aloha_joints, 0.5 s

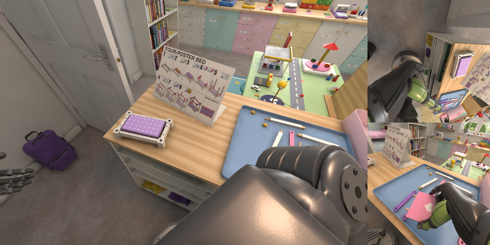R joints -54 -4 100 104 103 -88 -28, -64 -504 132, 38 32 -87, 71 -70 6, 58, tips 15 -3 124, 15 95 125, 6 45 63, -10 43 56, -22 42 51. L joints -64 130 41 82 161 -63 70, 488 202 243, -22 -96 -18, -17 -14 98, 96, tips 15 12 123, 21 -106 124, 4 -106 125, -13 -107 122, -28 -104 102. Torso joints 455. Base. Head -37 49. Camera 81 -47 620, 52 -39 -76, -61 -80 0
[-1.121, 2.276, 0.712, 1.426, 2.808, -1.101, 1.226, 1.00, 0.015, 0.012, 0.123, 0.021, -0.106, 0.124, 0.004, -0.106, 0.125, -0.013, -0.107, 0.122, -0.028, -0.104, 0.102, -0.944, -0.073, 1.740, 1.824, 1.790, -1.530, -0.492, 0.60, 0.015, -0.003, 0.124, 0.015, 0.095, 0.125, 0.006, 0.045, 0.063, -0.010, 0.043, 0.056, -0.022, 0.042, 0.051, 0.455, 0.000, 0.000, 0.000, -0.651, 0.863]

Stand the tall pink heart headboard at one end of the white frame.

[-1.121, 2.276, 0.712, 1.426, 2.808, -1.101, 1.226, 1.00, 0.015, 0.012, 0.123, 0.021, -0.106, 0.124, 0.004, -0.106, 0.125, -0.013, -0.107, 0.122, -0.028, -0.104, 0.102, -0.791, -0.167, 1.677, 2.087, 1.844, -1.503, -0.635, 0.44, 0.017, 0.009, 0.125, 0.016, 0.083, 0.127, 0.006, 0.045, 0.063, -0.011, 0.043, 0.056, -0.022, 0.042, 0.051, 0.455, 0.000, 0.000, 0.000, -0.650, 0.863]
